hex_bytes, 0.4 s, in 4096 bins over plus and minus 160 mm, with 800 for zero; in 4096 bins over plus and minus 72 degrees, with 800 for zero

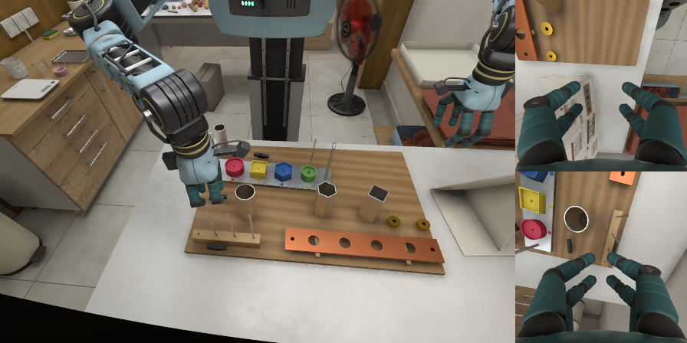R -112 419 303, 3 100 3, 12 3 -99, 15, tips 19 -15 131, 19 16 131, -19 15 131, -19 -15 130. L 433 413 458, 0 100 0, 6 0 100, 55, tips 18 36 130, 19 -36 131, -19 -36 131, -19 36 131. Base. Camera 608, -3 76 65, 100 4 0

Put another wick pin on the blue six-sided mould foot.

6FF8948AC7F77FF80EDDF800800800800800800800800800800800800800800800800800800800800800800800800800800800800800800800800800800
